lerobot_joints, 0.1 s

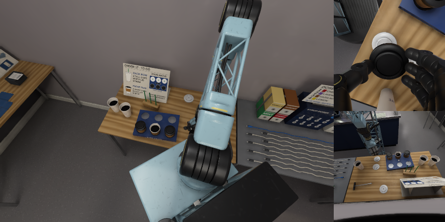R joints 47 60 2 142 2 -23 -32, 297 -229 173, 3 -1 -100, 97 -26 3, 59, tips 0 -41 176, 30 37 178, 0 41 178, -30 37 178. Torso joints 838. Base. Camera 1 169 1175, 47 -26 -84, -49 -87 0
{"j1.pos": 46.6, "j2.pos": 59.6, "j3.pos": 1.7, "j4.pos": 142.0, "j5.pos": 1.8, "j6.pos": -22.9, "j7.pos": -32.4, "grip.pos": 39, "thumb_x.pos": 0.0, "thumb_y.pos": -41.4, "thumb_z.pos": 176.4, "index_x.pos": 30.3, "index_y.pos": 37.0, "index_z.pos": 178.0, "middle_x.pos": 0.0, "middle_y.pos": 40.9, "middle_z.pos": 178.3, "ring_x.pos": -30.3, "ring_y.pos": 37.3, "ring_z.pos": 178.1, "t1.pos": 838.1, "forward.pos": 0.0, "left.pos": 0.0, "turn_left.pos": 0.0}

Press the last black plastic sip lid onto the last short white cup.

{"j1.pos": 39.2, "j2.pos": 59.6, "j3.pos": 4.2, "j4.pos": 141.2, "j5.pos": 7.5, "j6.pos": -22.4, "j7.pos": -29.1, "grip.pos": 29, "thumb_x.pos": 0.0, "thumb_y.pos": -40.1, "thumb_z.pos": 176.2, "index_x.pos": 30.3, "index_y.pos": 37.3, "index_z.pos": 178.0, "middle_x.pos": 0.0, "middle_y.pos": 38.0, "middle_z.pos": 177.7, "ring_x.pos": -30.3, "ring_y.pos": 37.6, "ring_z.pos": 178.1, "t1.pos": 838.1, "forward.pos": 0.3, "left.pos": 0.0, "turn_left.pos": 0.0}
